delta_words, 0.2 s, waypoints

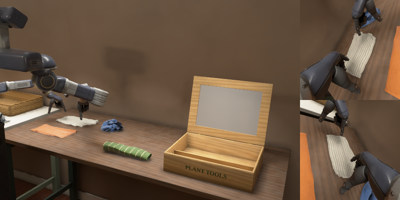R -450 641 2001, 0 100 -1, -23 1 97, 65, tips 15 -9 123, 15 98 125, 6 44 75, -10 40 66, -22 39 59. L -638 642 2100, 0 100 0, -93 0 -38, 67, tips 15 9 124, 15 -103 125, 6 -44 74, -10 -40 66, -21 -39 60. Base. Camera 1538, 1 25 97, 100 -2 0

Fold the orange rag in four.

R left 8 near 13 tipaway 1 ccw 4 tipright 1 close 16t501512501i500490500m500500500r500500500l500500499 L right 2 near 10 cw 3 close 15t500489501i500512501m500500500r500500500l500500500
